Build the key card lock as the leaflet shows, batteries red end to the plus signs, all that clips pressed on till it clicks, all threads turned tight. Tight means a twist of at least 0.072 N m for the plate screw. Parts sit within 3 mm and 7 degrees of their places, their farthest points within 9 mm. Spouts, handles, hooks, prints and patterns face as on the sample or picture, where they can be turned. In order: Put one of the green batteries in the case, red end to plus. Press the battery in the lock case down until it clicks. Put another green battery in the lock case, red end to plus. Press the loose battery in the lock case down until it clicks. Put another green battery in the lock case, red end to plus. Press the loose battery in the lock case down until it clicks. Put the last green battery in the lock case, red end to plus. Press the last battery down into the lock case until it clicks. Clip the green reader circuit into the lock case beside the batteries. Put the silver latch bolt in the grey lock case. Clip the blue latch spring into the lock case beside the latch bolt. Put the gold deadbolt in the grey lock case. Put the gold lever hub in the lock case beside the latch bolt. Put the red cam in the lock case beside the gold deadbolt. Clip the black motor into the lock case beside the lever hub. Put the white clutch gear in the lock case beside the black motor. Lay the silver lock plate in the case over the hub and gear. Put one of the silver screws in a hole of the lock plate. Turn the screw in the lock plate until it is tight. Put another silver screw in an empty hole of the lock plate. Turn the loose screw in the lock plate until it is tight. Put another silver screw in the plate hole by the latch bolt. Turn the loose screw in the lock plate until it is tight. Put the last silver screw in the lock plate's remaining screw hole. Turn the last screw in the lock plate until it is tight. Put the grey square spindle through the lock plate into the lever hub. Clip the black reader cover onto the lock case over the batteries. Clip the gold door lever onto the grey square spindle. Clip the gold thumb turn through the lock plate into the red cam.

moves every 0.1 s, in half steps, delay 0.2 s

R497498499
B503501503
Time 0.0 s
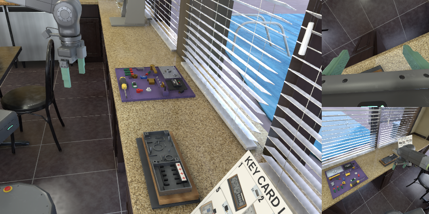C530 R427608476500600500517500599110e342515487

B511504509
B523508519
B534513528
B544517536
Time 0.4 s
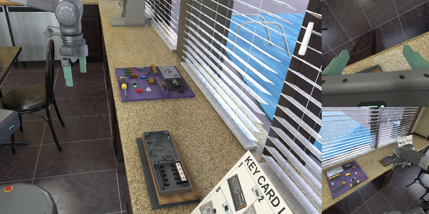C530 R431607480500600500514500599110e346515488

R504502503 B551520542
B556522547
B559523550
B560524551
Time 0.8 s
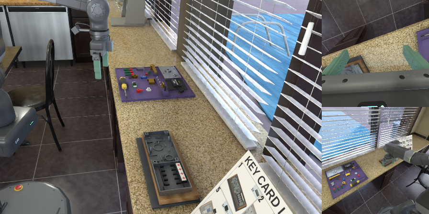C530 R454608501500600500502500600110e368515499

B559524550
B556523547
B551520542
B544516536
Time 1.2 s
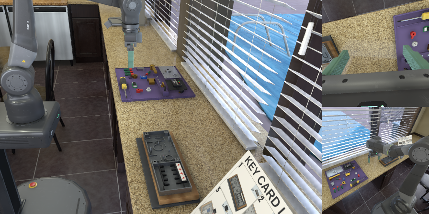C530 R477608531500600500487500599110e392515516

B535513529
B524509521
B512505511
hold
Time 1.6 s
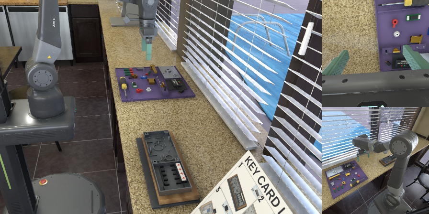C530 R489608551500600500478500597110e405515528

hold
hold
hold
hold
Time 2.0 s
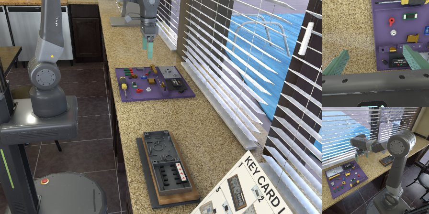C530 R489607551500600500477500597110e406515528

hold
hold
R491510514500500500460
R485524531500500500460
R479536550500500500460
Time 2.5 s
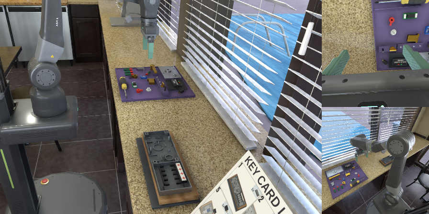C530 R489608551500600500477500597110e406515528

R475544563500500500460
R471552572500500500460
R467558579502500499460
R465560580502502499477
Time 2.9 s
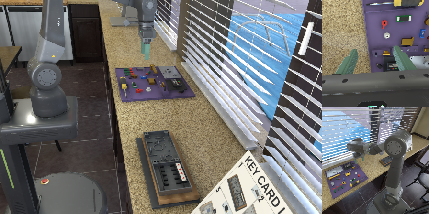C530 R485616563500600500477500597057e408516534

R465560580
R465560580
R465558580
R465558580
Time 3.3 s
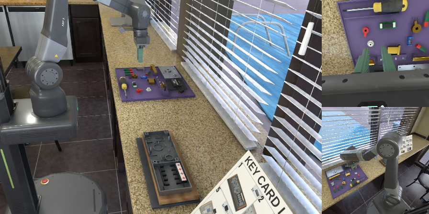C530 R478628579500600500478500598024e411518541

R467558579
R469558578
R470556575
R472550567
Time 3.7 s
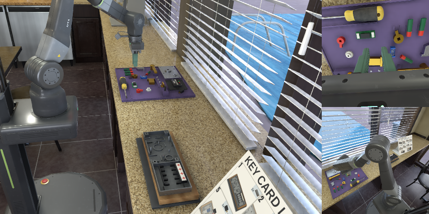C530 R470643598500600500478500598024e415525557

R476542556
R479532545502502499500
R483526536
R487520527
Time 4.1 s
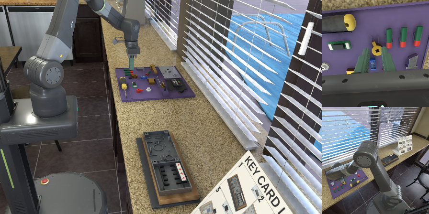C530 R465653611500600500478500598024e416530566

R492512518501500502500
R495506507
hold
hold
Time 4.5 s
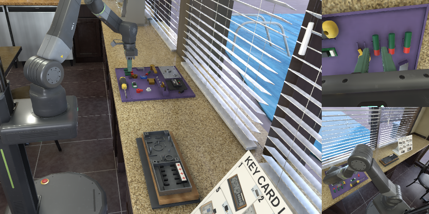C530 R462658618500600500479500598024e416533572

hold
hold
hold
R497496495
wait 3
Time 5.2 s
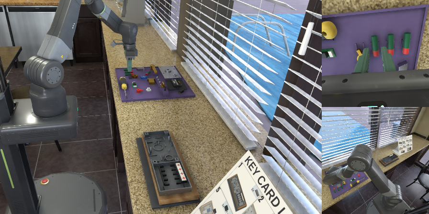C530 R462658618500600500479500598024e416533572

R499508498
R499518498
R499524498
R500526500
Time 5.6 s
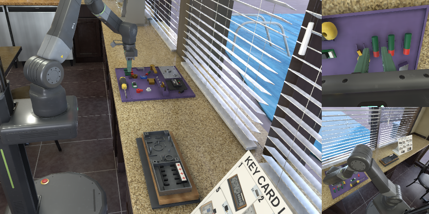C530 R462660618500600500479500598024e416534573

R499520498
R501512497
R501506497
R499502498
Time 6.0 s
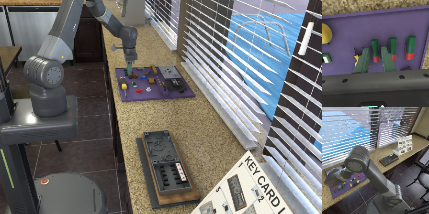C530 R462664618500600500479500598024e418536575

hold
hold
R499498498500500500476
hold
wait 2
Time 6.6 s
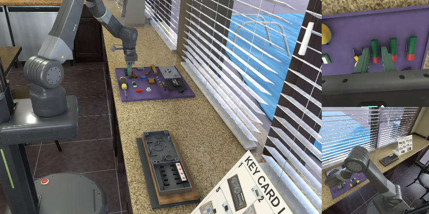C530 R462665618500600500479500598024e418536575

hold
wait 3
R498482496
R498464496
R500450491502500499500
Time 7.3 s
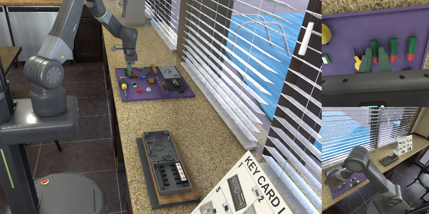C530 R462665618500600500479500598013e418536575

R503446480
R510448451504500500500
R516454424507500501500
R521470403508500502500
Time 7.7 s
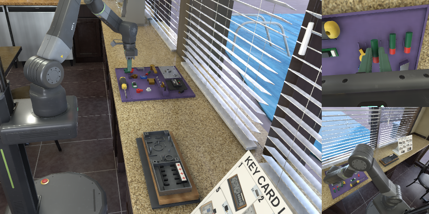C530 R463654615500600501479499598013e415530566

R523486395505500502500
R527496393505500502500
R524498392505500502500
R526498391505500502500
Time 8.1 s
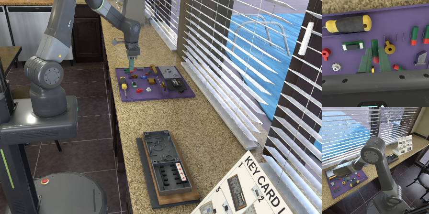C530 R468649595499600507479493598013e415523552

R524498392507500501500
R524500392507500501500
R524498392505500502500
R524498392505500502500
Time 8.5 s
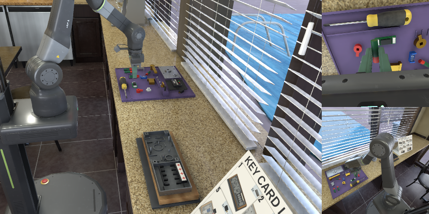C530 R474649571497599513479487597013e418521541

R524500392505500502500
R524500392504500500500
R524498392504500500500
R524498392505500502500
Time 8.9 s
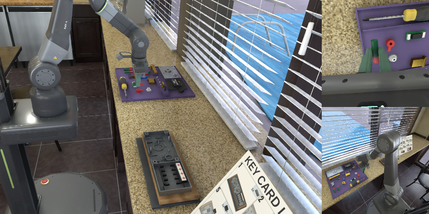C530 R479649548496598518479482596013e422520530

R524498392505500502500
R525500394505500502500
R525498394505500502500
R525498394505500502500
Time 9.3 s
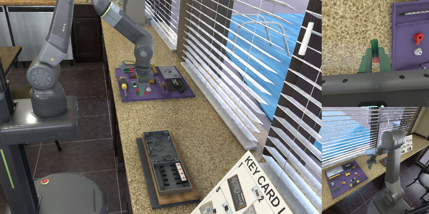C530 R485648525495597522479477595013e428522520

R525498394507500501500
R525500394507500501500
R524500392505502502500
R523498395505502502500
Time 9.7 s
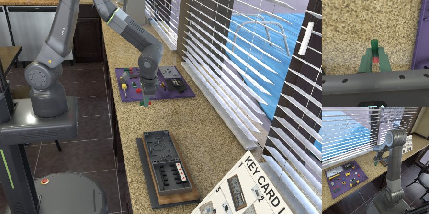C530 R491648502494596528480472594013e435526508

R523498395505500502500
R523498395505500502500
R523498395507500501500
R523498395506500499500
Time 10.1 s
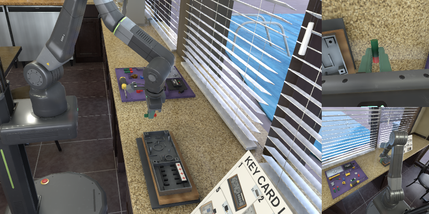C530 R497648478493594532481467592013e442532495

R523498395504500500500
R524498396505500502500
R524498396505500502500
R522500397507500501500
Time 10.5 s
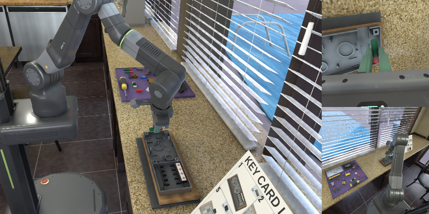C530 R502648458492593537481463591013e447539484

R521500403507500501500
R519500413
R516502424503500501500
R513504439504500500500
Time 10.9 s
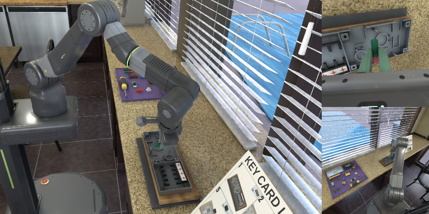C530 R508648433491590542481457588013e454556467

R510508454
R505512475
R500514491
R500510500500500500500
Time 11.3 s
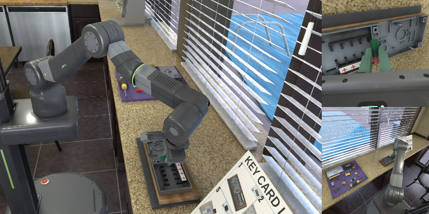C530 R511650420491589544481455587013e457566459

R498502501
hold
hold
hold
